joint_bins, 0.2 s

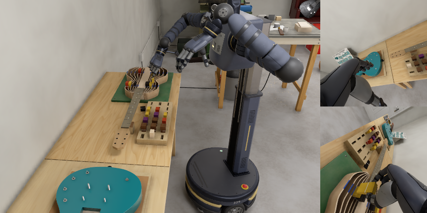R joints 33 82 -58 127 62 -31 -28, 432 -274 144, 40 -15 -91, 34 94 0, 15, tips 15 26 124, 15 68 125, 7 45 63, -10 43 56, -22 42 51. L joints 97 88 -56 123 92 -94 34, 399 382 463, 0 0 -100, -100 0 0, 96, tips 15 12 123, 21 -106 124, 4 -106 125, -13 -107 122, -28 -104 102. Torso joints 793. Base. Camera 739 1315 877, -18 -84 -52, -97 23 -3

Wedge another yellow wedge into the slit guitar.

120 123 123 120 117 140 127 1 128 132 127 129 124 126 128 128 128 128 128 128 128 128 128 128 128 128 128 128 128 128 255 128 128 128 128 128 128 128 128 128 128 128 128 128 128 128 128 128 128 128
